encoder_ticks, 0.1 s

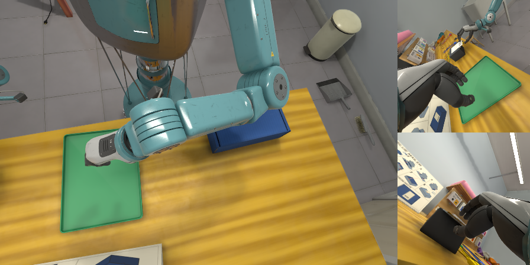R joints 29 48 -57 87 85 42 -32, 590 -272 897, 88 18 -44, 43 8 90, 29, tips 15 25 124, 21 69 125, 4 69 125. L joints 57 36 -43 103 72 -79 -15, 497 129 980, 0 0 -100, -44 90 0, 37, tips 15 -21 124, 21 -73 125, 4 -73 125. Torso joints 317. Base. Camera 553 281 1449, -34 2 -94, -27 96 12
2382,2599,1396,3034,3015,2520,1682,29,15,25,124,21,69,125,4,69,125,2699,2462,1561,3225,2864,1148,1878,37,15,-21,124,21,-73,125,4,-73,125,317,0,0,2048

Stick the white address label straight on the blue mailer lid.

2410,2586,1379,3008,3019,2516,1688,29,15,25,125,21,69,125,4,68,124,2699,2462,1561,3226,2865,1148,1879,37,15,-21,125,21,-73,125,4,-73,125,317,0,0,2048
